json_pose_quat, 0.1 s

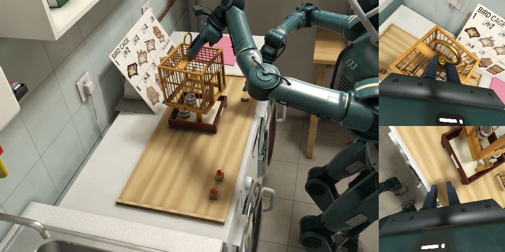R 446 -68 969, 37 37 -85, 92 -29 27, 24. L 630 20 1174, 65 22 -73, 33 -94 1, 21. Base. Camera 220 1127 1852, 29 -70 -65, -95 -30 -9
{"right": {"position": [0.446, -0.068, 0.969], "rotation": [0.032, -0.757, -0.595, -0.268], "gripper": 0.024}, "left": {"position": [0.630, 0.020, 1.174], "rotation": [0.060, -0.915, -0.158, -0.365], "gripper": 0.021}, "base": [0.000, 0.000, 0.000]}

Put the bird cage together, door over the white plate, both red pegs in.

{"left": {"position": [0.628, -0.010, 1.161], "rotation": [0.081, -0.902, -0.223, -0.362], "gripper": 0.012}}
